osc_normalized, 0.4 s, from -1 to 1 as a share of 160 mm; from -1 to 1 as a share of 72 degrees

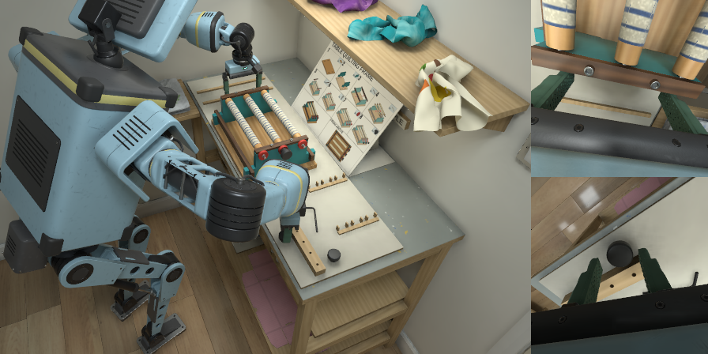R 301 -482 54, 0 0 -100, 64 77 0, 48. L 595 27 126, 0 0 -100, -94 34 0, 110. Base. Camera -256 -940 992, 50 49 -71, 72 -69 3

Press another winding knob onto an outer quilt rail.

[0.001, 0.004, -0.111, 0.000, 0.000, 0.000, 0.12, 0.000, 0.000, 0.000, 0.000, 0.000, 0.000, -1.00, 0.000, 0.000, 0.000]
